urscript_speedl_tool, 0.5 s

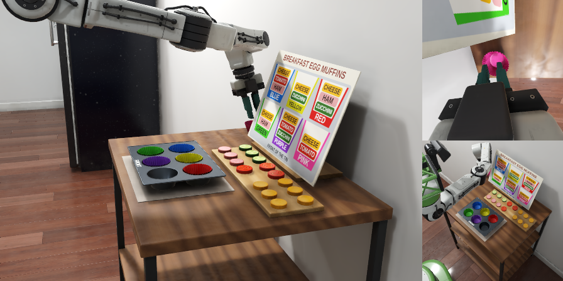R 142 378 1467, 27 96 -6, -92 24 -30, 19. Base. Camera 442, 0 31 95, 100 0 0

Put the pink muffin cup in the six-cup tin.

speedl(in_tool([-0.008, 0.014, 0.054, 0.01, 0.01, 0.00]), a=5)
rq_move(202)
set_base([0.000, 0.000, 0.000])
